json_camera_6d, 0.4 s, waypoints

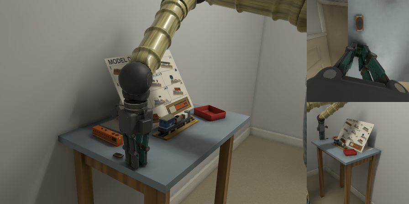R -49 160 737, -1 95 30, 76 -19 62, 16. Camera 395, 1 -95 -30
{"arm": {"position": [-0.049, 0.160, 0.737], "rotation": [-0.645, -0.240, 0.726, 0.764, -0.187, 0.617], "gripper": 0.016}}

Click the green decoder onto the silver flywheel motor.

{"arm": {"position": [-0.044, 0.106, 0.729], "rotation": [-0.618, -0.246, 0.746, 0.786, -0.181, 0.591], "gripper": 0.009}}
